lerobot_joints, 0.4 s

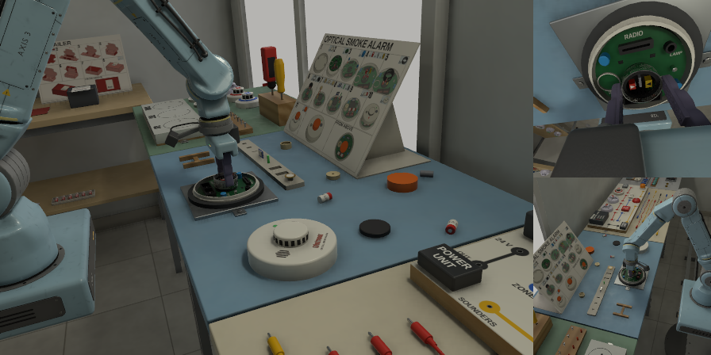R joints 6 25 13 121 -20 40 4, 478 31 46, 0 0 -100, 0 -100 0, 49. Torso joints 440. Base. Camera 302 -836 384, 28 88 -38, 94 -33 -9
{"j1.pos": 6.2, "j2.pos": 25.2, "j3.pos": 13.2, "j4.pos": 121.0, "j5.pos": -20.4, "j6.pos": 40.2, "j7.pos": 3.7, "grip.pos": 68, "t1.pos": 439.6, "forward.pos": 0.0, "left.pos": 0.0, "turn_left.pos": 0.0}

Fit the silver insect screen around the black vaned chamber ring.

{"j1.pos": 6.4, "j2.pos": 26.0, "j3.pos": 13.3, "j4.pos": 121.3, "j5.pos": -20.1, "j6.pos": 39.0, "j7.pos": 3.5, "grip.pos": 63, "t1.pos": 439.6, "forward.pos": 0.0, "left.pos": -0.1, "turn_left.pos": 0.0}
